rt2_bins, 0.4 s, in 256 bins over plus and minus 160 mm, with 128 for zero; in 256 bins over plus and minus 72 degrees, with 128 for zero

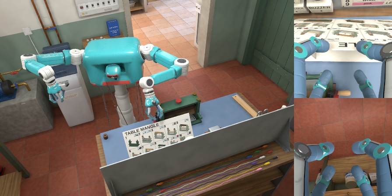R 405 -325 351, 0 1 -100, 81 -59 0, 38, tips 0 -25 123, 25 0 123, 0 26 123, -25 0 123. L 569 302 309, 50 18 -85, 78 -51 35, 51, tips 0 32 123, 33 0 123, 0 -32 123, -32 0 123. Base. Camera 1472 338 1292, -74 -6 -67, -1 100 -8

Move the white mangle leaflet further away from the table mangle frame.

0 128 128 128 128 128 128 178 128 128 128 128 128 128 128 128 128 128 128 128 131 127 124 128 128 128 151 128 128 128 128 128 128 128 128 128 128 128 128 128 128 128
